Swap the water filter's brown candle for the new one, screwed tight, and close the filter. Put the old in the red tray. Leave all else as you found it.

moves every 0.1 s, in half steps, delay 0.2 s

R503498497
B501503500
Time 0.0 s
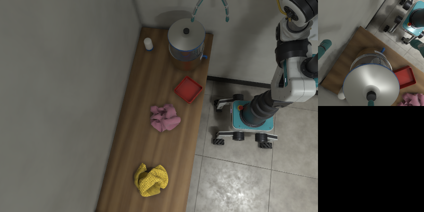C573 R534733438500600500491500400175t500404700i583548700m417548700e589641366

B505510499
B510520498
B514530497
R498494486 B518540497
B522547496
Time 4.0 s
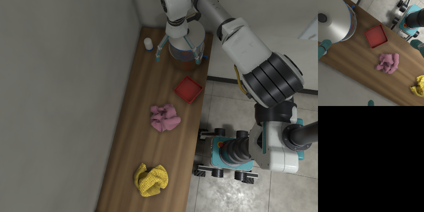C573 R494704371500600500487500401175t500404700i583548700m417548700e547615297

R501446497e496444506
R501454497e494446505
R501468497e494456505
hold
hold
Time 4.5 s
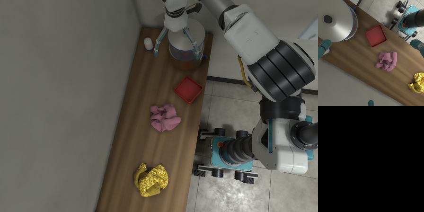C573 R494694371500600499487500401175t500404700i583548700m417548700e546604297

hold
hold
R519506498492500502500t500501500i499499500m501499500
R538518500483498506500t500507500i494497500m506497500
R565538503469498510500t500512500i490494500m510494500
R592552508459496512500t500511500i490495500m510495500
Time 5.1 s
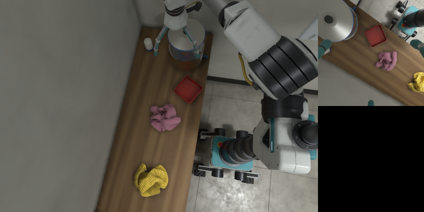C573 R495694371500600498487498401175t500405700i582547700m418547700e547602299

R619568509447496513500t500511500i491495500m509495500e525470621
R641576510441496516500t500511500i491495500m510495500e495486628
R656578505439498517500t500511500i491494500m509494500e463506629
R665572504441502516500t500511500i491494500m509494500e441522639
R671560499445504514500t500511500i491494500m509494500e428540650
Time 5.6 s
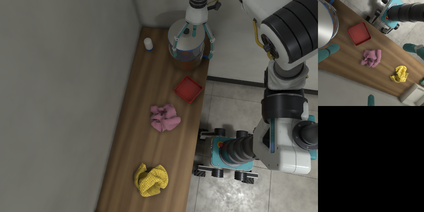C573 R515706371491593466491465407140t500424700i566538700m434538700e550596322

R675548497448506511500t500511500i490495500m510495500e445548664
R678536495452510506500t500511500i490495500m510495500e491542672
R683524491457512502500t500511500i490495500m510495500e526538673
R686508487461516496500t500511500i490494500m510494500e526546657
R686494483465518490500t500511500i490494500m510494500e531548640
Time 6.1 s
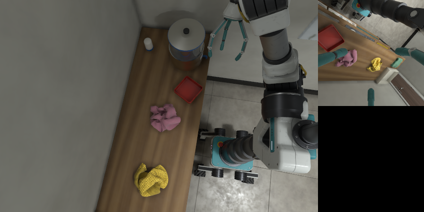C573 R548717369480573434492432427105t500442700i551530700m449530700e545603353

R679476477469522481500t500512500i490494500m510494500e536544618
R676458472470526474500t500512500i490494500m510494500e545536598
R671438465475530465500t500512500i490494500m510494500e539530577
R664422460476536458500t500512500i489494500m511494500e530530565
R651404455478542446500t500506500i491495500m505497500e515530552
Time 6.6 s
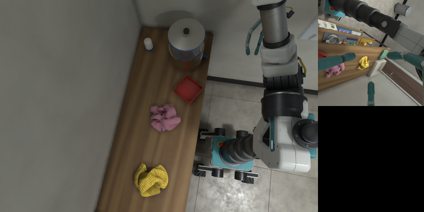C573 R584713365473558423476419447068t500461700i536521700m465521700e553610375

R638388450478548438500t500504500i495497500m505497500
R619372443475556426500t500504499i496497499m505497499
R601358436473564418500t500510498i490494497m512493497
R573350434472572410500t500500499i499500500m501499500
R549350434470578406500t500497501e485562559
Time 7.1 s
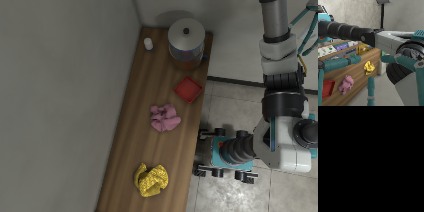C573 R611693356469558425433431475044t500472699i525514699m475514699e554616384

R523354435468582402500e489568562
R501362436467584403500i502501500
R481372438463584405500
R463382442462586407500
R445392448460588408500
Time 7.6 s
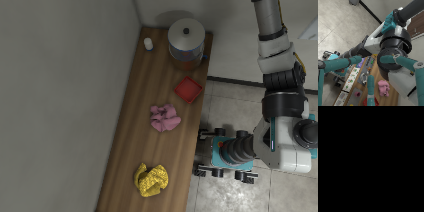C573 R619666343467564431406486532044t500471700i524514699m475514700e552629395

R432404452461588410500
R416418457459588411500
R406430462460590413500
R391442469461590415500
R381456475461592415500
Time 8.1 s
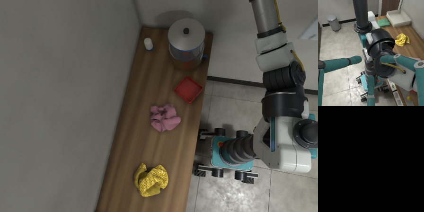C573 R606646334468567433453550573045t500471700i525514699m475514700e558645408

R365474485462592416500
R355490496462592418500
R347510511467592423500
R342528524471590427500
R344548539480584437500
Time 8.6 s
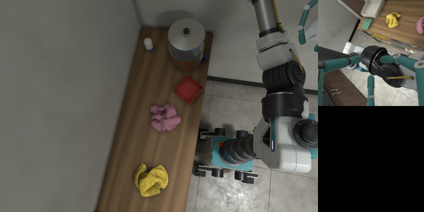C573 R580640331467570436538572559045t500471700i525514699m475514700e567661417

R351564549488576446500
R361576562496566458500
R373586569504558465500
R385594579512550474500
R396600585520544482500
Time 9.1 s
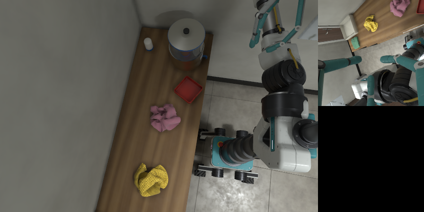C573 R549652342465577446585550516045t500471700i525514699m475514700e579675421

R407604591527538487500
R415608594532530492500
R426610598538524496500
R432612602541518499500
R441614606547514501500
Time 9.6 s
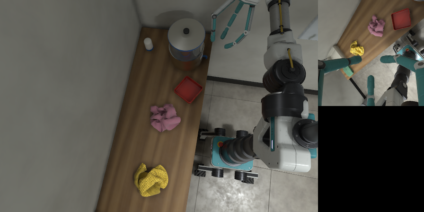C573 R528674362463587468593538497045t500471700i525514699m475514700e596680421

R446616608551508501500
R453616609555504501500e576494483
R460616611557500500500e569494482
R465616611560496501500e562496481
R471614610561494498500e560490481
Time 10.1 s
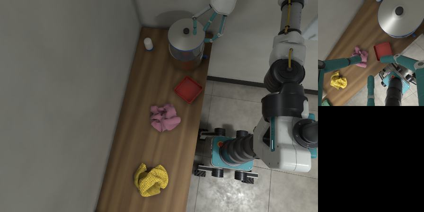C573 R517698386464593500593536501045t500471700i525514699m475514700e609679419

R478604600558492497500e550490484
R483592587551490496500e540492486
R486570566542490496500e531490490
R491550548532492498500e522490490
R495528527e516492492
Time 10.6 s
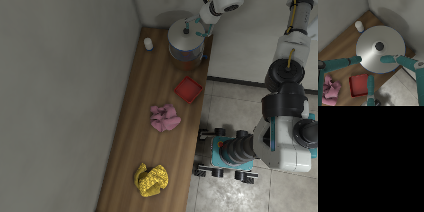C573 R512720409465588533594530517045t500471700i525514699m475514700e617678416

Re513498494
hold
hold
hold
hold
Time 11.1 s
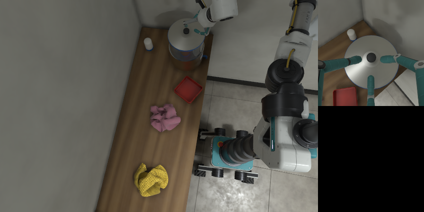C573 R511725415465584542593528523045t500471700i525514699m475514700e618678416

hold
R500496496
R501494493
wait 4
R497518503
R495540509
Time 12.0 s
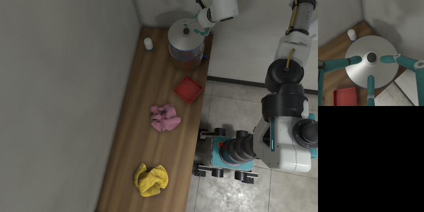C573 R511725415465584542593528523045t500471700i525514699m475514700e618678416

R488568517502500499500
R484586523
R478590528
R473584532
R476568529
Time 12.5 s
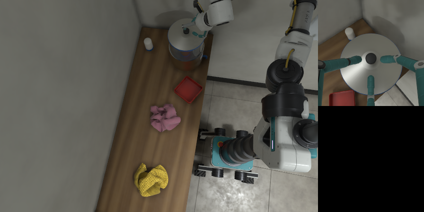C573 R508738419465584542593527523045t500471700i525514699m475514700e617677416

R480552523
R489530514
R495514504
hold
Rm499501500
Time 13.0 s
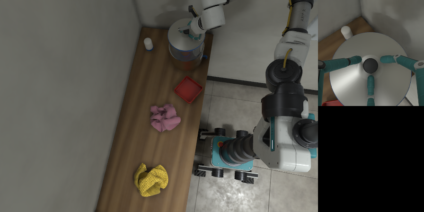C573 R504748423465584542593527523044t500471700i525514699m476514699e615677417

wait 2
Rt500506500i496498501m503498501
Ri496498501
Rt500506500i496497500m503498501
Rt500506500i495497500m505498500
Rt500506500i495497500m505497500
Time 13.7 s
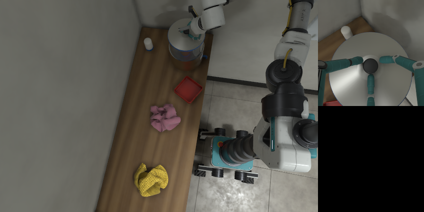C573 R504748423465584542593527523036t500477700i521513700m479512700e615677417

Rt500501500i495497500m505497500
R501498497i499499500m505497500
Rt500508498i492495497m508496497
Rt500515496i484491494m515492494
Rt500520493i477487490m521488490
R500486496t500517494m521487491
R499466494500498500500
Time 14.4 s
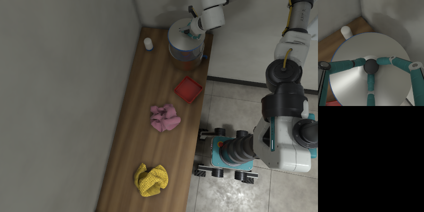C573 R504748423465584542593527523024t500482700i517510700m484509700e614677417

R489452476500494500500i479486491
R472448449499490498500m521488491
R455458415499484498500
R440472393499478498500
R432486381500476500500
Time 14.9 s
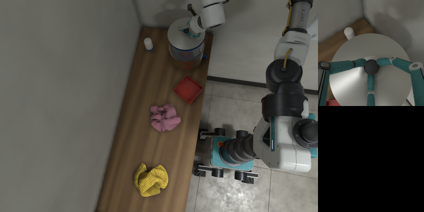C573 R502742419464584541593527527023t500483699i516510699m485509699e610679418

R430494376500474500500
R431500373500474500500
R429502374502474499500
R431506373500474500500e379534500
R431512373501474502500e379532490
